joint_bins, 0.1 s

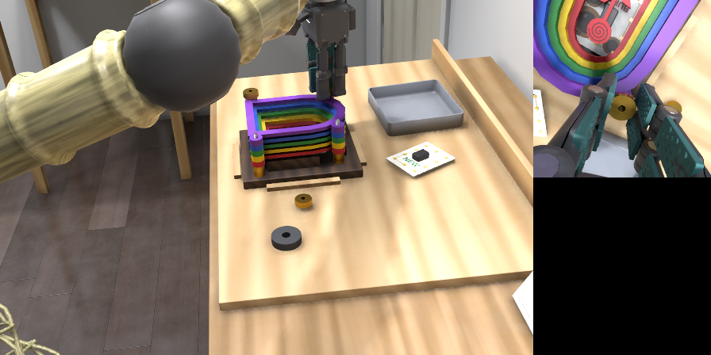R joints 121 36 66 91 -66 -85 -124, 800 -164 121, 0 0 -100, 13 99 0, 22. Torso joints 481. Camera 277 -1131 640, 32 78 -54, 90 -42 -8

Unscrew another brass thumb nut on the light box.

129 128 127 128 129 129 135 81 128
